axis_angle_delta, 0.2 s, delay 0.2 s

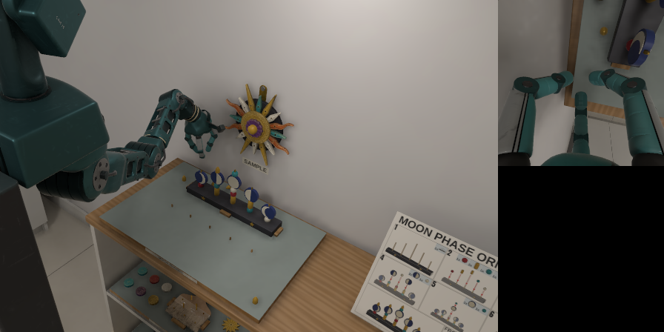R 697 147 133, 15 -7 -99, -89 43 -17, 26, tips 0 -21 152, 18 11 152, -18 11 152. Base. Camera -302 -552 952, 72 37 -58, 50 -86 8

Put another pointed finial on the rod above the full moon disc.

position: 0.0 0.0 -4.1; gripper: 2.5; thumb: 0.0 0.0 0.0; index: 0.0 0.0 0.0; middle: 0.0 0.0 0.0
base: 0.0 0.0 0.0
